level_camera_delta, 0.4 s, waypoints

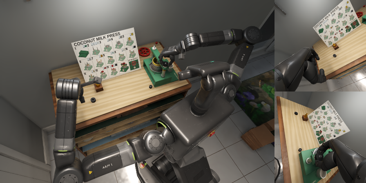R 187 764 720, 0 100 -1, -91 0 41, 24, tips 15 27 124, 24 65 126, 6 67 126, -10 41 57, -22 41 52. L -252 657 416, 0 100 0, 41 -1 -91, 21, tips 17 -22 107, 17 -72 108, 6 -43 74, -10 -40 66, -22 -39 60. Base. Camera 977, 1 83 55, 100 -1 0

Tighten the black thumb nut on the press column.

R500500500500589499486t501520494i498489497m500488495r499501499l500501499 L500500500500500500501t500500500i500500500m500500500r500500500l500500500 B500500500
